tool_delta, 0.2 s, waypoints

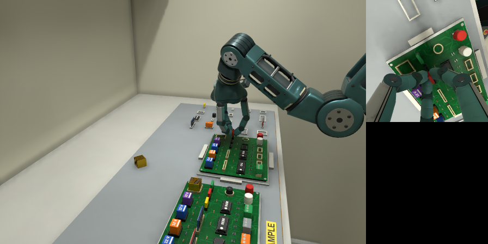R 138 328 723, 12 99 -4, 27 -7 -96, 0, tips 0 -6 150, 11 6 153, -6 3 149. Base. Camera 388, 0 38 92, 100 0 0

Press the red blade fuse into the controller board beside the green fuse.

R501500494501499501499t500508496i481489488m511494493 B500500500
